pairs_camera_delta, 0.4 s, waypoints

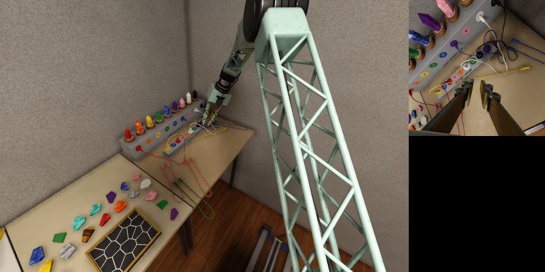R 14 -99 1086, -35 69 63, 93 18 32, 22. Base. Head -2 40. Camera 775, 0 -77 -64

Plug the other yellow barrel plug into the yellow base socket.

position x=+70 y=-32 z=+38 rotation rx=-6.4 ry=+27.0 rz=+10.5 grip=-1 | base forward=+0 left=+0 turn_left=+0.0 | head pan=+0.7 tilt=+0.2
